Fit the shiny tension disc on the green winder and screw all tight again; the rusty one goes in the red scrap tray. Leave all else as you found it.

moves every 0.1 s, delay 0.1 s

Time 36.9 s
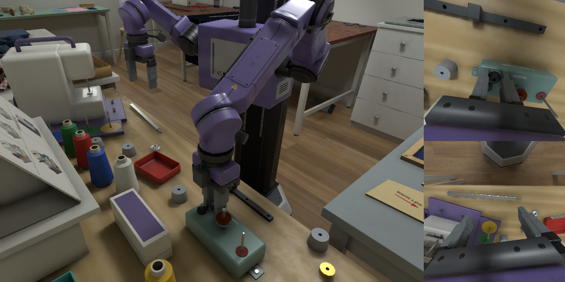C532 R443588479500600500577500436094e422525560 L504615363500600500564500423036e553521418

hold
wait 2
L500485500e506495502
L500469500
L501457496
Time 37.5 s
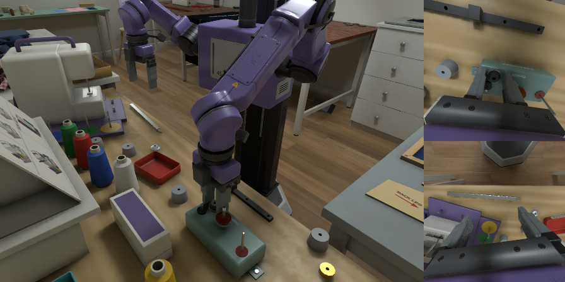C532 R443588479500600500577500436094e422525560 L504613362500600500564500423036e553520418

L504458490
L508470476
L511487465500500500500
L510508468
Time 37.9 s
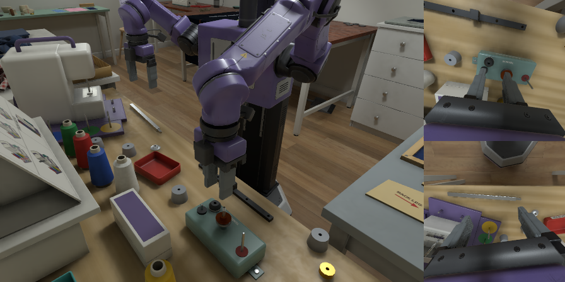C532 R443588480500600500577500436094e422525560 L506598357500600500564500423036e557518419

L507522478
L503527491
L501524497
L500515500
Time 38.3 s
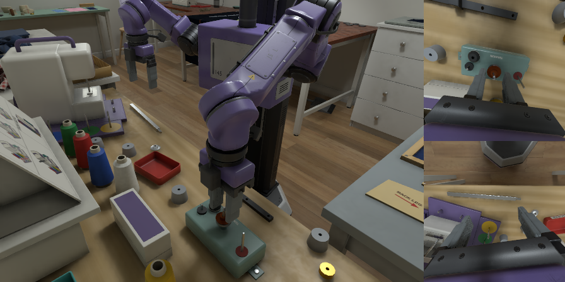C532 R443588479500600500577500436094e422525560 L508606349500600500564500423036e555524414

hold
hold
hold
L500500500500500500474
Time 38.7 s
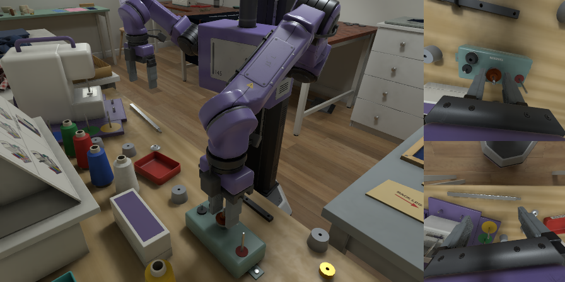C532 R443588479500600500577500436094e422525560 L508609349500600500564500423036e555526413

hold
hold
hold
hold
L500500500500500500496
L500500500500500500505
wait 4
L500484500
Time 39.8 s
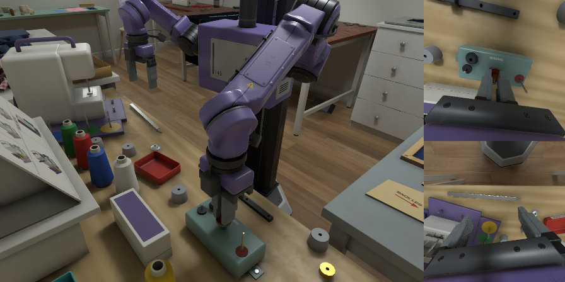C532 R443588479500600500577500436094e422525560 L508609349500600500564500423014e555526413

L500469501
L499461502
L496468507
L485485519
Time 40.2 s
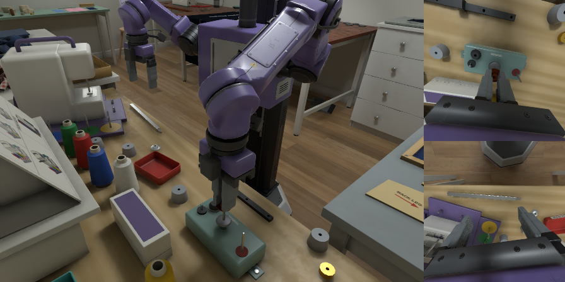C532 R443588479500600500577500436094e422525560 L508598350500600500564500423014e556523415

L473502533
L463513546
L458518554
L456519557
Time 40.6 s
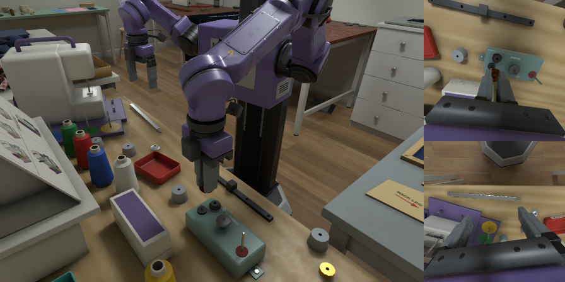C532 R443588479500600500577500436094e422525560 L497599363500600500564500423014e553518420

L456520558e477495520
L456520557
L456520557
L456519557
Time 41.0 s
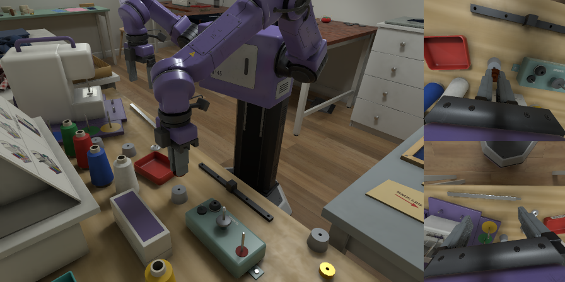C532 R443588479500600500577500436094e422525560 L481606385501600500564499423014e543516428

L458518555
L465516546
L474512533
L486506518
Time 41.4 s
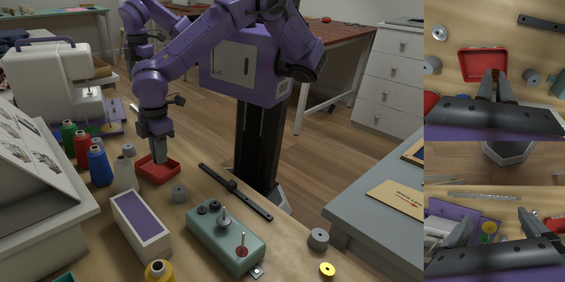C532 R442588479500600500577500436094e422525560 L466613404501600500564499423014e532518437

hold
L499500501
hold
hold
L500513500
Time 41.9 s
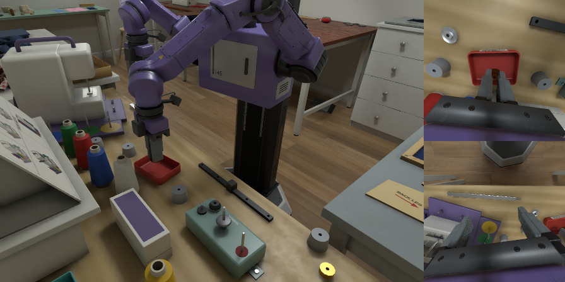C532 R443588479500600500577500436094e422525560 L463614407500600500564500423014e530519439

L500524500
L501527500
L500519499
L500510500
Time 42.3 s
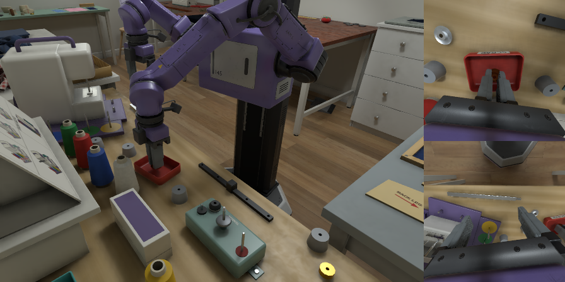C532 R443588479500600500577500436094e422525560 L463621407500600500564500423014e528522438

L500503500500500500512
hold
hold
hold
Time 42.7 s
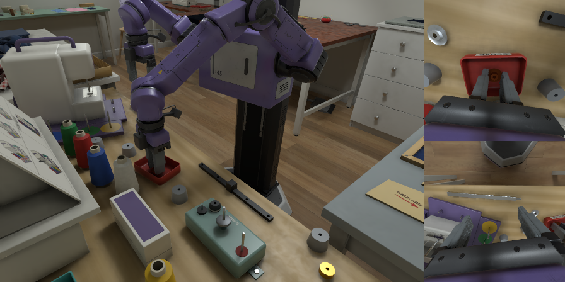C532 R443588479500600500577500436094e422525560 L463623407500600500564500423026e527523437

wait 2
L501486500
L500473502
L498470512
L495477526500500500504
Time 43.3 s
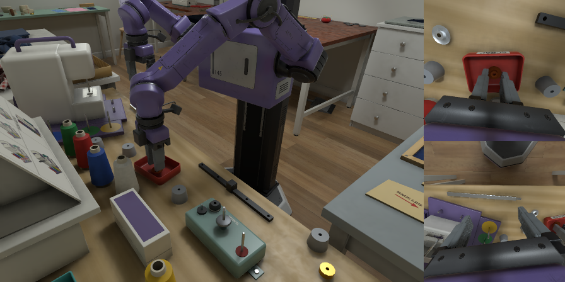C532 R443588479500600500577500436094e422525560 L463619407500600500564500423026e528521438

L490485545e504488515
L487489559e503490513
L487495560500500500500e501494511
L489501551e497499507
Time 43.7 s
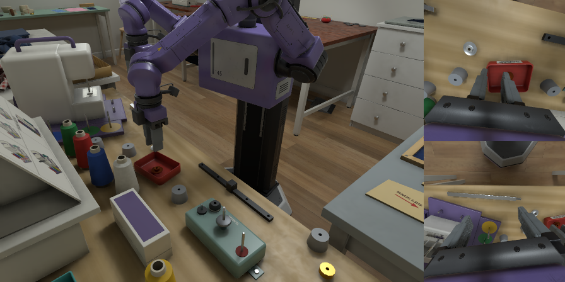C532 R443588479500600500577500436094e422525560 L460612422500600500564500423030e530516444

L493513533e495506498
L496521516e494511491
L499519505e495509491
Le498504495
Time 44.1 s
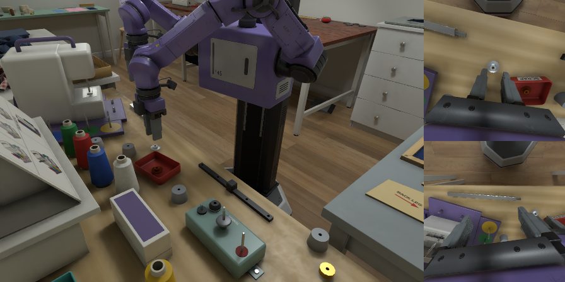C532 R443588479500600500577500436094e423525560 L457615436500600500564500423030e528517444

hold
hold
hold
L500508499
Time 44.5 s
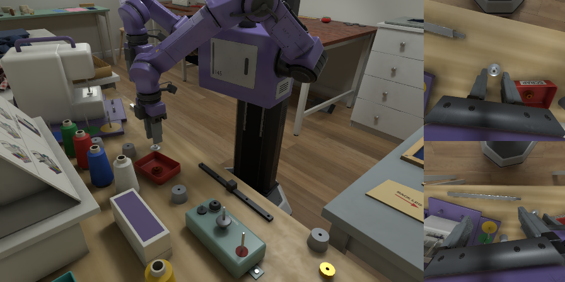C532 R443588479500600500577500436094e422525560 L457618437500600500564500423030e528518443

L500516500
L500519501
L500515501e496508494
L500509500
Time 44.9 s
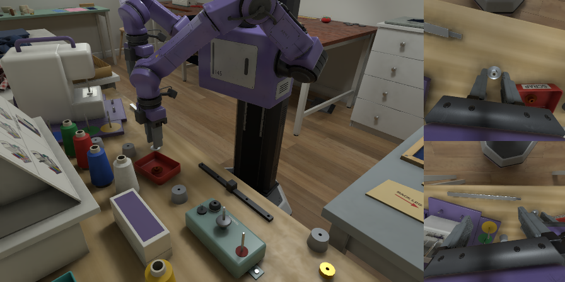C532 R443588479500600500577500436094e422525560 L457622437500600500564500423030e526520443

hold
hold
hold
L500500500500500500480
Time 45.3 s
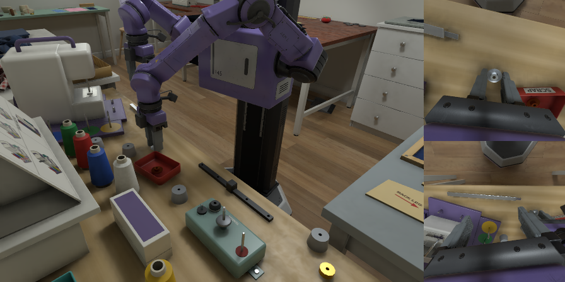C532 R443588479500600500577500436094e422525560 L457625437500600500564500423030e526522441

L500500500
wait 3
L500500500500500500496
L500500500500500500505
hold
hold
L500484500
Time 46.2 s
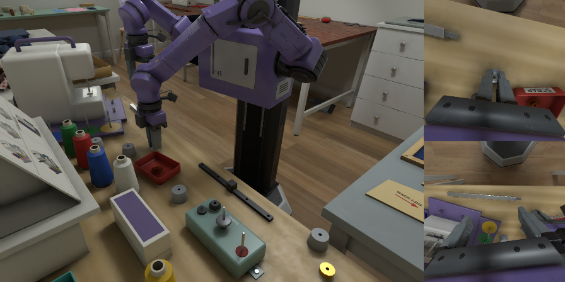C532 R443588479500600500577500436094e422525560 L457625437500600500564500423014e526522441

L502470497
L509464485
L518469471
L527476454
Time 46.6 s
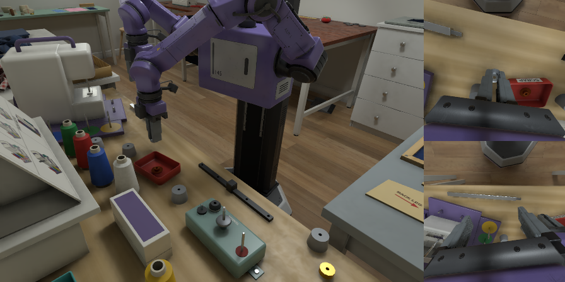C532 R443588480500600500577500436094e422525560 L459615433500600500564500423014e530518441

L533481443
L537483438e535495472
L538483437e535498473
L538483437e533500475
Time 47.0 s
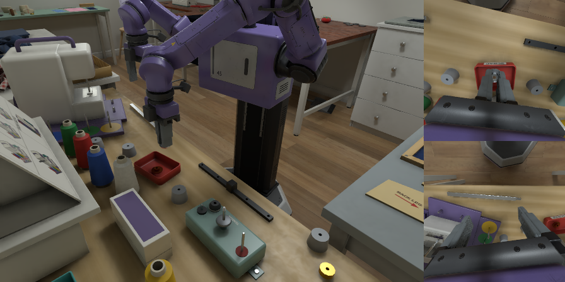C532 R443588479500600500577500436094e422525560 L471607412500600501564501423014e542514433

L537483436e531502478
L537484436e529504479
L537484437e526507480
L537484437e523509481
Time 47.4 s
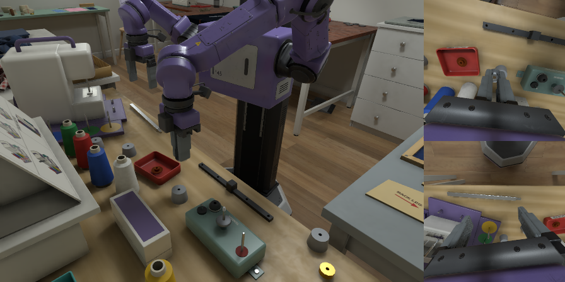C532 R443588479500600500577500436094e422525561 L485601388500600501564501423014e554515423

L537483437e520512482
L537483437
L536485438
L532491446
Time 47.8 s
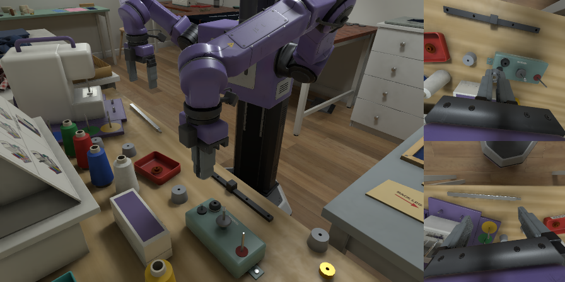C532 R443588479500600500577500436094e422525561 L499594364500600501564501423014e562519416

L525499457
L515511474
L506520488
L501518497
